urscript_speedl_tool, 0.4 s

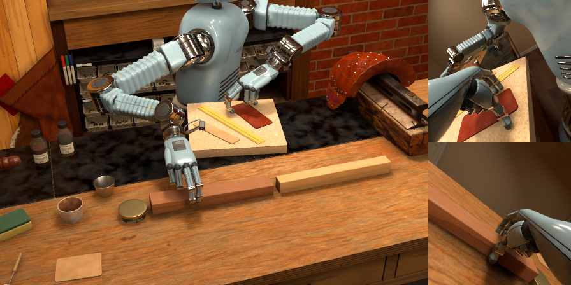R -90 969 1260, 5 98 -21, 23 -21 -95, 51, tips 17 55 128, 26 123 127, 7 123 128, -10 65 57, -22 62 51. L 72 960 1742, -6 100 7, 86 2 51, 80, tips 16 -41 128, 26 -138 128, 7 -138 127, -10 -64 58, -22 -63 51. Camera 1927, -2 54 84, 100 3 0

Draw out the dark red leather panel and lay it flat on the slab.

speedl(in_tool([0.000, 0.000, 0.000, 0.00, 0.00, 0.00]), a=5) # right
rq_move(170) # right
set_thumb([0.000, 0.000, 0.000]) # right
set_index([0.000, 0.000, 0.000]) # right
set_middle([0.000, 0.000, 0.000]) # right
set_ring([0.000, 0.000, 0.000]) # right
set_little([0.000, 0.000, 0.000]) # right
speedl(in_tool([0.000, 0.001, -0.005, 0.00, 0.00, 0.00]), a=5) # left
rq_move(62) # left
set_thumb([0.002, -0.001, 0.000]) # left
set_index([0.000, 0.000, 0.000]) # left
set_middle([0.000, 0.000, 0.000]) # left
set_ring([0.003, 0.001, 0.000]) # left
set_little([-0.004, 0.000, -0.001]) # left
